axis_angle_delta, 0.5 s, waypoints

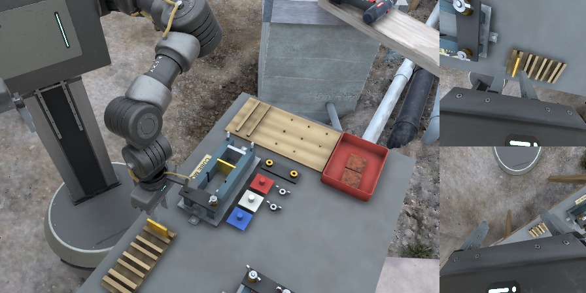R 362 -137 1138, 0 0 -100, 0 100 0, 110. L 586 97 955, 2 -1 -100, 50 -87 2, 30. Base. Camera 1036 -23 1716, -54 35 -76, 53 85 1

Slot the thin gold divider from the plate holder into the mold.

right position: 0.0 0.1 0.0
left position: -0.2 -1.5 -4.1; rotation: 0.09 0.43 -0.90 2.6
base: 0.0 0.0 0.0
